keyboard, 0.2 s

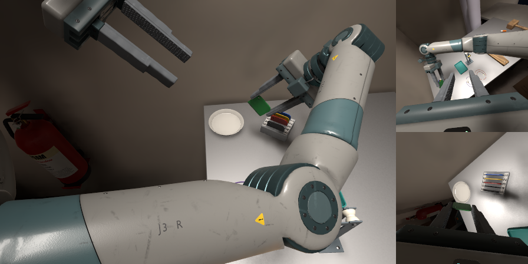R 150 467 471, -50 81 31, 63 59 -50, 59. L -53 203 301, 72 67 -20, -42 18 -89, 45. Camera 641, -7 78 63, 100 9 0

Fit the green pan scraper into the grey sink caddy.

R> d15 f14 w9 k5 q1 l7 x9
